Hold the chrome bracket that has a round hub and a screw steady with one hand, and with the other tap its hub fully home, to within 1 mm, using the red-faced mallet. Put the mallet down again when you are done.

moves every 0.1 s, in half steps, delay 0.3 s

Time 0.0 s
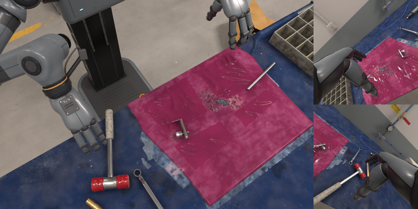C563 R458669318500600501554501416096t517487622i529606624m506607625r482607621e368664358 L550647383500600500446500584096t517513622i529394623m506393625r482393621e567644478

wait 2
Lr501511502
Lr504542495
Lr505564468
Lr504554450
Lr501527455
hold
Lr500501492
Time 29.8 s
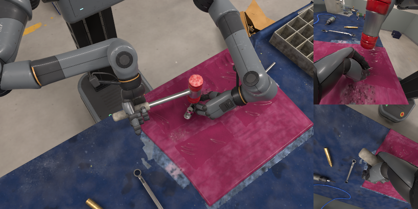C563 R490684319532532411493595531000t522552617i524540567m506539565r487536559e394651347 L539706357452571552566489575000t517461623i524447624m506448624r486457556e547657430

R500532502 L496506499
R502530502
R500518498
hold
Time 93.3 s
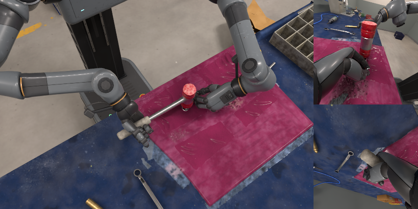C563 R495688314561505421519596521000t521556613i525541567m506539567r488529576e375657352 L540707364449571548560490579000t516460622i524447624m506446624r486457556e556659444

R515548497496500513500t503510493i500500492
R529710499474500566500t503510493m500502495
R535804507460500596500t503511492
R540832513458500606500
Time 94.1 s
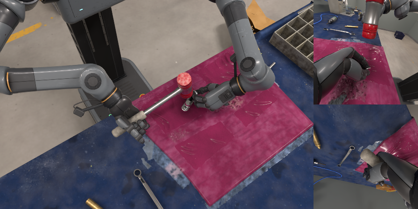C563 R495694314561507421513597519000t522559610i525542567m506538566r488528575e378659352 L539706364449571548560489579000t517460622i524446624m506447623r486457556e556659443

R468238498538498413500t502510494
R492376497520498459500t503512492i500500493m500505499
R515546495496498513500t503513491m500504498 L505508497
R529710499474500566500t504513491m500503497
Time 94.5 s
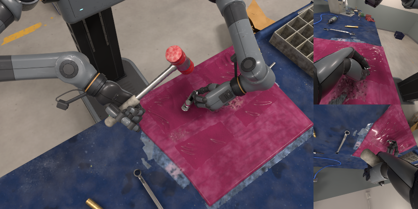C563 R489651312561493421555576535000t521558611i525542567m506539566r488528574e363644357 L538706365449571548560489579000t517460622i524446624m506447623r486457556e556659443

R535804507460500596500t501502501i500500497m500501496
R541832512456500606500t502505498i500500495m500501494
R528706515474500566500t502507495i500500493m500501493
R501478508505500495500t503509494m500501493 L500504500
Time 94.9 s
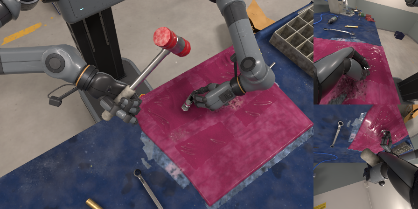C563 R491656312562496421550580535000t522559610i525542567m506540567r488527573e364645356 L539706365449571548560489579000t517460622i524446624m506447623r486457556e556659443

R480380500519500463500t503510493
R484416501513500474500t503511492i500500492
hold
hold
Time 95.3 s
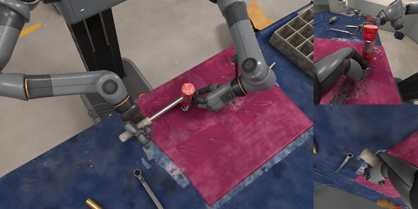C563 R496695314562507422511598518000t522558611i525542566m506539566r488527573e379660352 L540707364449571548560490579000t517460622i524447624m506446624r486457556e556659444

R505500497t501504500i500501497m500504499 L502506498
R491446496506502481500t501507497i500501495m500505499
R473350493513508450500t502510495i500501494m500505500
R464284495520510426500t503513491i500500492m500504498
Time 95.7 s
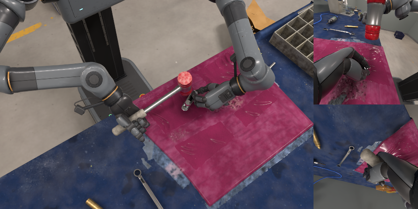C563 R494684314562504422522595522000t522559609i525542566m506538565r488527573e374656352 L539706364449571548560489579000t517460622i524446624m506447623r486457556e556659443

R464266495521510420500t504514490m500503496
R472320497515508438500m500502494
R488416498508504469500
R509560498491500517500t501502501i500500497m500500497
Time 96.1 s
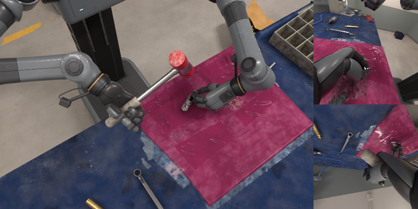C563 R489656313557491418551582527000t521558611i525542566m506540568r488527573e365648356 L539706364449571548560489579000t517460622i524446624m506447623r486457556e556659443

R530712503472500566500t501504499i500499496m500501496
R545808510460502596500t502507496i500499494m500502495r500500498
R550834517454500607500t503510494i500500493m500502494
R529678518475498558500t503510493
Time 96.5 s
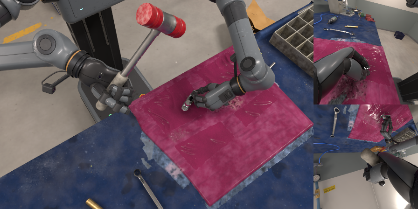C563 R486638312552482416568568527000t522559610i525542566m506539566r488527573e361645358 L539706365449571548560489579000t517460622i524446624m506447623r486457556e556659443

R487408504516500470500t503511492i500500492m500502493
R455226488542500414500
R449164489548498393500t501505499i500500497m500502498
R463240491540498416500t502507496i500500495m500504498 L496502501
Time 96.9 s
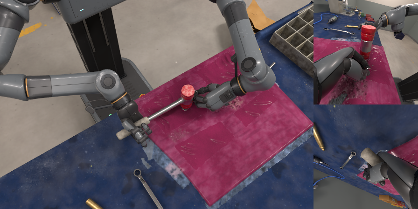C563 R496696315559494420513599502000t522558611i525542566m506539566r488527571e379665353 L540707364449571548560489579000t517460622i524447624m506447623r486457556e556659444

R489376494520496459500t503510493i500500493
R515550495496500513500r500500499
R533712500472502566500t503512491m500503496r500500498 L500506498
R543804510458500596500t503513491i500500493m500502495r500500497
